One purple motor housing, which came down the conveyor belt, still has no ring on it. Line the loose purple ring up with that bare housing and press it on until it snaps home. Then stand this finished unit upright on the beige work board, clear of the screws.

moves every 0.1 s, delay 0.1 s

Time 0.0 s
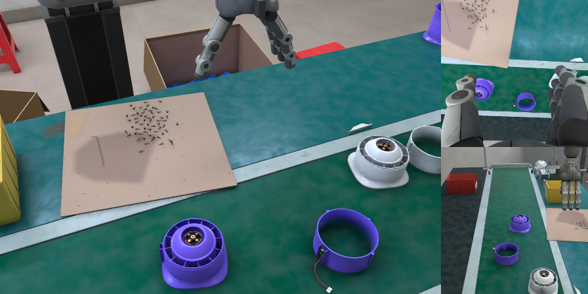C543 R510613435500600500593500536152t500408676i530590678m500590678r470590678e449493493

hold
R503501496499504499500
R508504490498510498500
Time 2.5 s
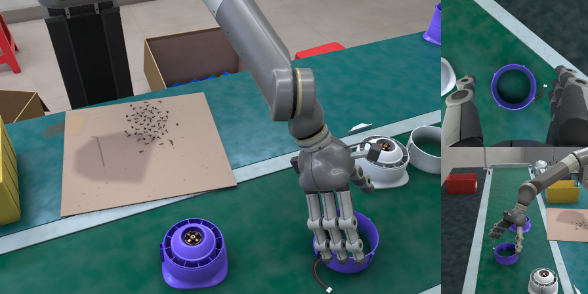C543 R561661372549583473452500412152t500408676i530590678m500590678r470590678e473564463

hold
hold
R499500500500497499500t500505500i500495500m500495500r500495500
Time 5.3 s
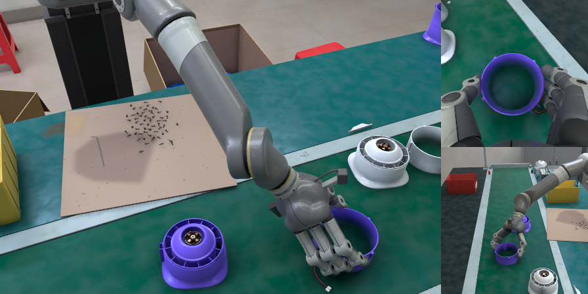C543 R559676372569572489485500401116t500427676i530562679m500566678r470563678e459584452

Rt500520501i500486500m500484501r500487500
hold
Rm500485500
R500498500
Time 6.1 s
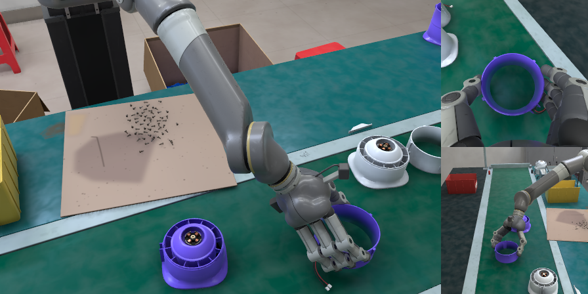C543 R558671372569572489485500401114t500427676i530561679m500565678r470562678e459580452

R483473499500503501500
R475473498500504500500
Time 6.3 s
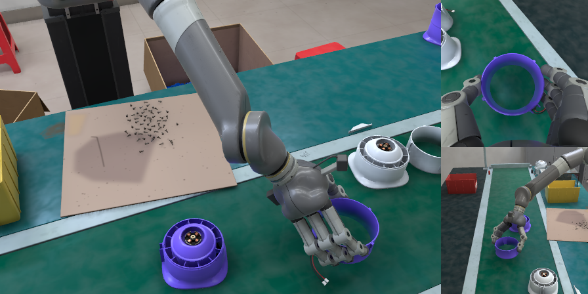C543 R556665371568572487483499402114t500427676i530561679m500565678r470562678e459571451

R468472498501505500500
R464471497501506500500
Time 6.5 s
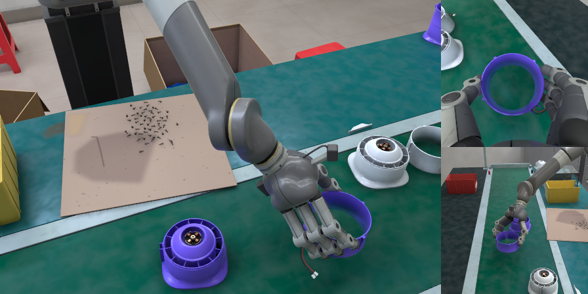C543 R550660371568572485479499402114t500427676i530561679m500565678r470562678e456559450

R459475497500507500500
R454481497500507501500
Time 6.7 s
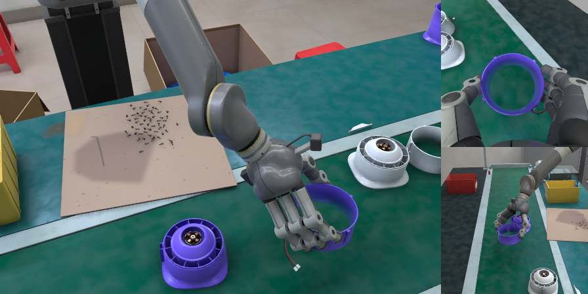C543 R541653370567571481474500403114t500427676i530561679m500565678r470562678e450548449

R451488496501507501500
R450493496501508500500
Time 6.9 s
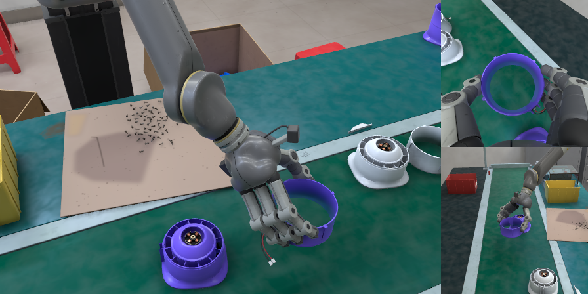C543 R531650370566572477468499405114t500427676i530561678m500565678r470562678e443539448

R449498496501509500500e463480495
R449500496501508500500e463484495
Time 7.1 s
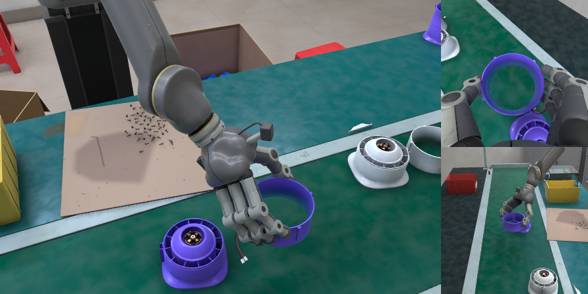C543 R520649369564572473462499407114t500427676i530561678m500565678r470562678e434533447

R450501496500508500500e459488494
R450502496500509500500
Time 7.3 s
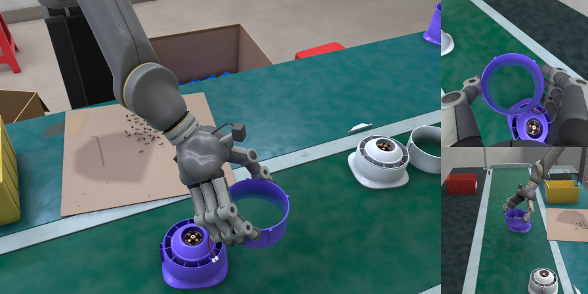C543 R509649368562572469456500410114t500427676i530561678m500565678r470562678e426530446

R451502496501509500500
R455503497501508500500
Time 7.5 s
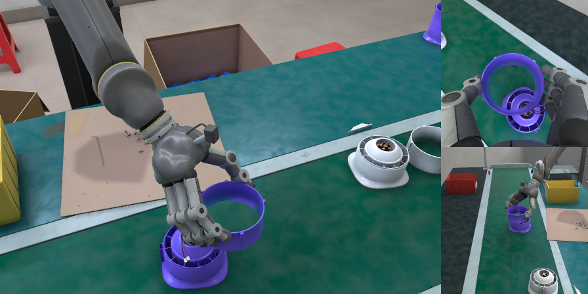C543 R497649367560572465450500414114t500427676i530561679m500565678r470562678e415528444

R467505498500506500500e464504497
R478506499500504500500e485501500
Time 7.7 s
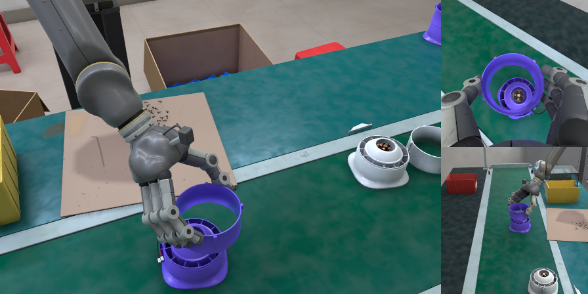C543 R488650367558572462445500417114t500427676i530561678m500565678r470562678e405528444

R488506500500503500500e500498501
R492504500500502500500
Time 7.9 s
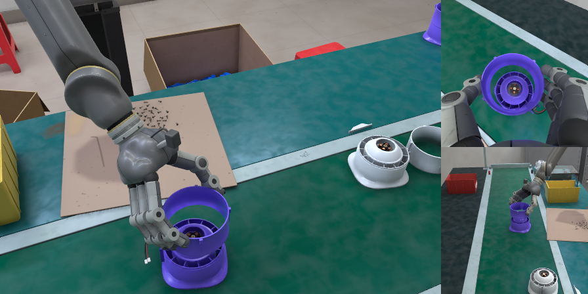C543 R484651366557572460443500418114t500427676i530561678m500565678r470562678e401528444

R495505500
R497505499
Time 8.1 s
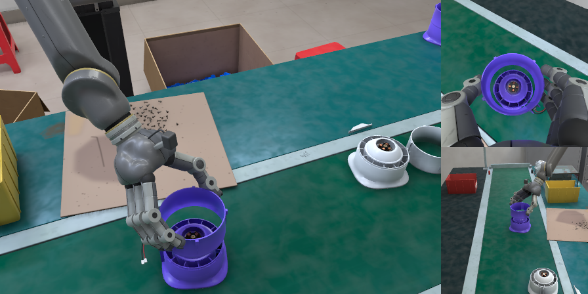C543 R483652366556572459442500419114t500427676i530561678m500565678r470562678e401528444

R501504500
hold
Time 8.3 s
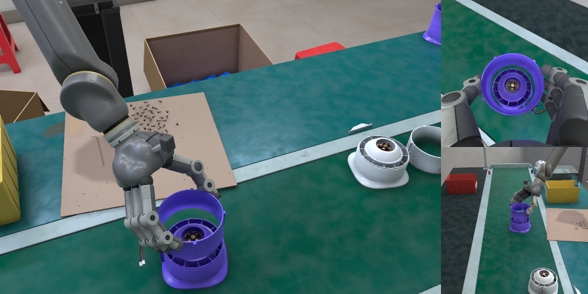C543 R482653366556572459442500419114t500427676i530561678m500565678r470562678e401528443

R500500500
hold
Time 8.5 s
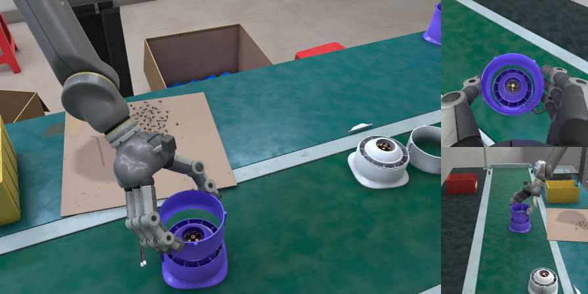C543 R483653366556572459442500419114t500427676i530561679m500565678r470562678e402529443

hold
hold
R500506500t500533500i500482499m500481500r500483500
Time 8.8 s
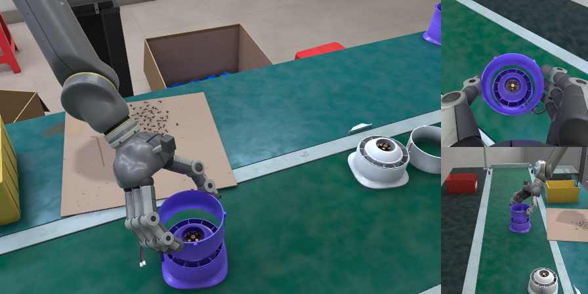C543 R482653366556572459442500419114t500427676i530561678m500565678r470562678e402529443

R500511499499500500500t500546497i500476498m500474499r500477499
R500514499t500546497r500476499
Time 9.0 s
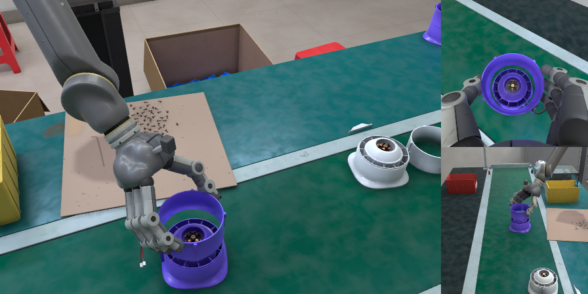C543 R482654366556572459442500419114t500427676i530560678m500565678r470562678e402529443

R501513500t500546497i500475498m500473499
R500510500
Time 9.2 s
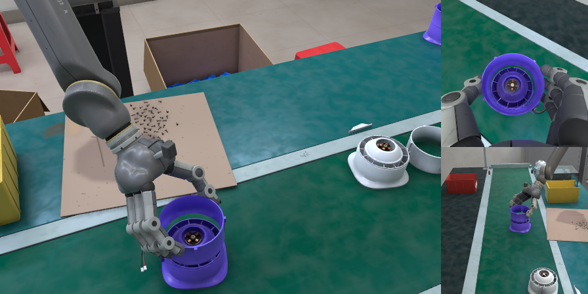C543 R483657366556572459442499419113t500428676i530560678m500565678r470562678e405530442

R499506500
R500504500
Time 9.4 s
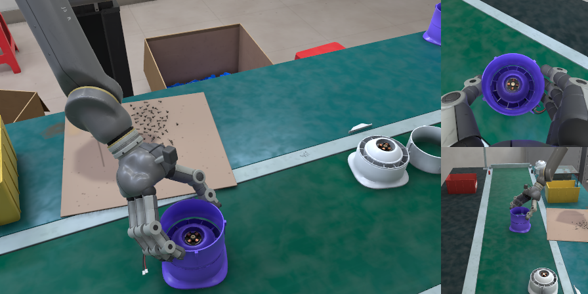C543 R483660366556572459442499419113t500428676i530560678m500565678r470562678e406532442

R500505500
R500508500
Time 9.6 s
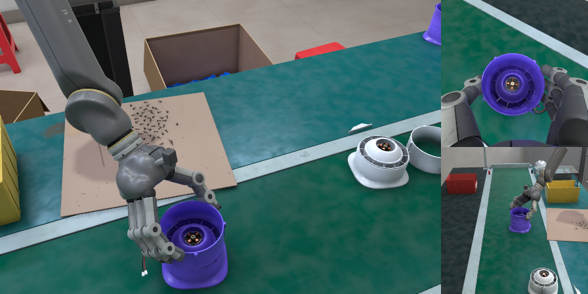C543 R483661366557571459442499419113t500428676i530560678m500565678r470562678e407532442

R500510500
R500514500
